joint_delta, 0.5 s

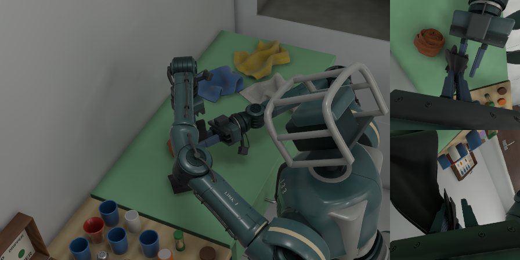R joints 56 68 -67 128 161 -1 112, 450 -91 922, 53 85 0, -81 50 31, 27. L joints 113 -12 -87 48 108 -103 -59, 474 -107 975, 0 0 -100, -85 53 0, 6. Torso joints 219. Base. Camera -222 990 2174, 39 -62 -68, -88 -46 -8

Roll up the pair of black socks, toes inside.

R499500500500500500500473 L500524498549508508524499 B500500500
